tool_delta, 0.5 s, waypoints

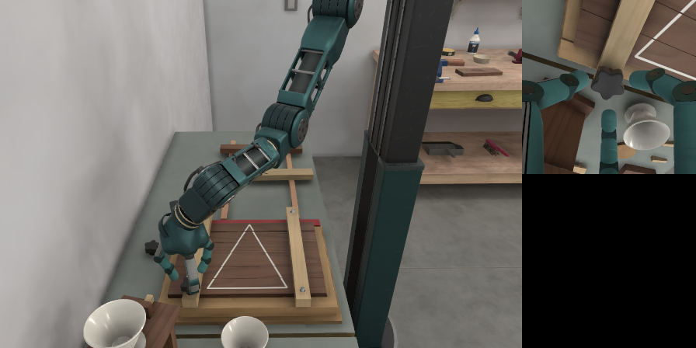R -155 613 599, 0 100 0, 99 0 -16, 50, tips 0 -33 153, 29 17 152, -29 17 152. Base. Camera 739, 0 52 86, 100 1 0

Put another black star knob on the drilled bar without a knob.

R635372512520475513501t500500500i500500500m500500499 B500500500
